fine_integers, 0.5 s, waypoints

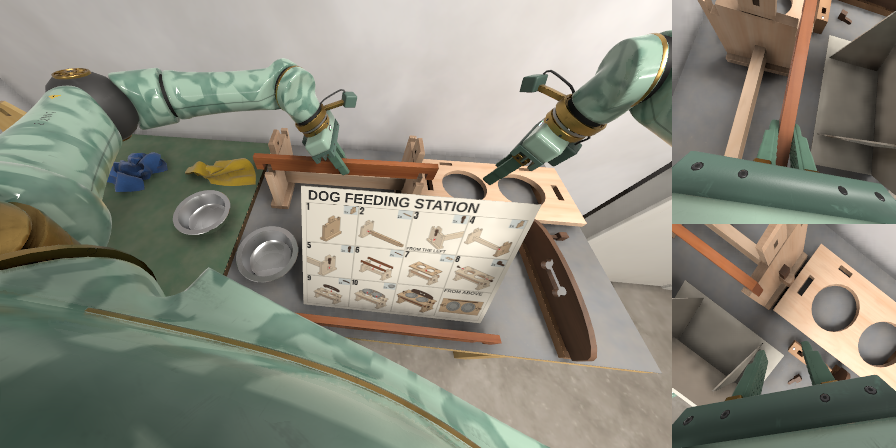R 576 -126 241, 9 25 -97, 94 -35 0, 48. L 513 193 179, 16 -48 -86, -94 -34 1, 16. Base. Camera 124 30 573, 48 23 -84, 43 -90 0
57595,-12602,24076,-24430,-16930,-3230,4783,51272,19252,17868,22693,-15857,6058,1577,0,0,0

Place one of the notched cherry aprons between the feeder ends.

57576,-12615,24084,-24415,-16937,-3253,4783,51305,19253,16640,22696,-15860,6079,20,-12,-10,1
